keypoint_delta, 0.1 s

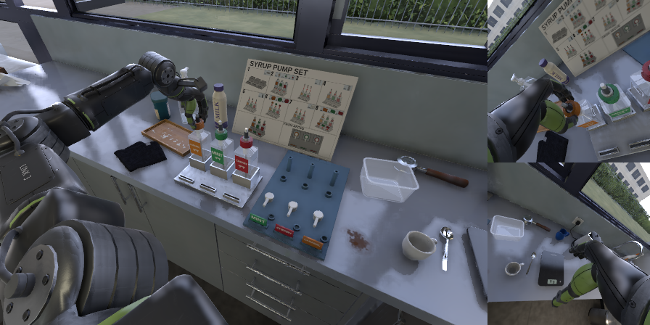R 492 207 210, 0 100 0, 74 0 67, 96, tips 15 -12 123, 21 106 124, 4 106 125, -13 107 122, -28 104 102. L -145 394 649, 0 100 1, -38 1 -93, 28, tips 15 -26 124, 24 -69 125, 6 -69 124, -10 -43 56, -22 -42 51. Base. Head 48 41. Camera 578, 0 65 76, 100 0 0

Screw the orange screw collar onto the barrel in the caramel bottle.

R500500501 L500507501496499515499500479t503469488i498516495m500514494r500500500l501501501 B500500500
